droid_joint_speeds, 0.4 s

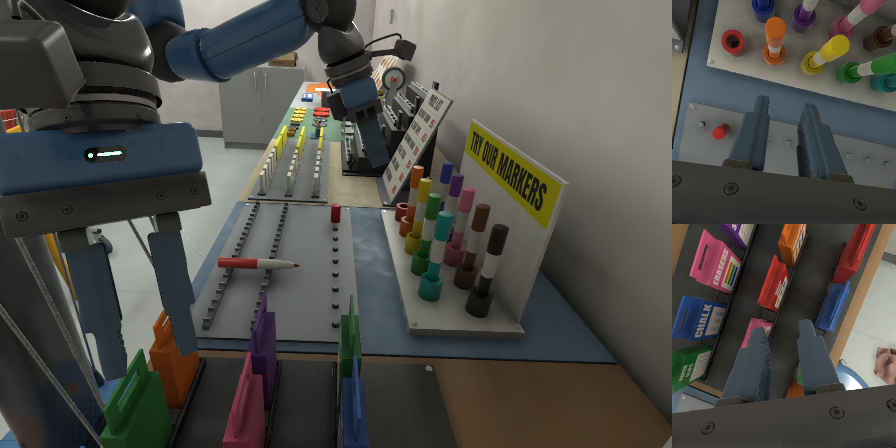R joints 19 -17 130 -16 -92 -143, 350 -377 174, 22 -38 -90, -86 -51 0, 27. L joints -26 9 103 -12 -91 -152, 528 47 166, 39 3 -92, 7 -100 -1, 27. Torso joints 802. Base. Camera 453 -544 346, 2 88 -47, 100 0 5

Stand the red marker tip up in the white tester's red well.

[0.00, 0.00, 0.00, 0.00, 0.00, 0.00, 0.71, -0.29, -0.05, -0.22, 0.25, -0.26, 0.28, 0.71, 0.000, 0.000, 0.000, 0.000]
